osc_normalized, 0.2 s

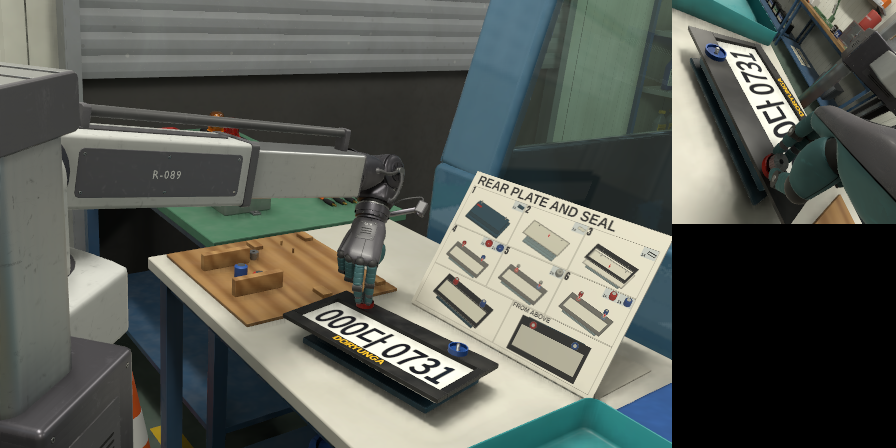R 562 -360 878, 0 1 -100, -100 3 0, 15, tips 15 33 122, 24 62 122, 6 63 123, -8 29 65, -17 31 56. Base. Camera -648 -539 1444, 92 19 -34, 22 -97 8

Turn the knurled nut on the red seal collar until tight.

[0.000, 0.000, 0.000, 0.000, 0.000, 0.000, 0.99, -0.006, -0.019, 0.010, 0.004, 0.014, 0.009, -0.002, 0.011, 0.006, 0.000, 0.000, 0.000, 0.000, 0.000, 0.000, 0.000, 0.000, 0.000]
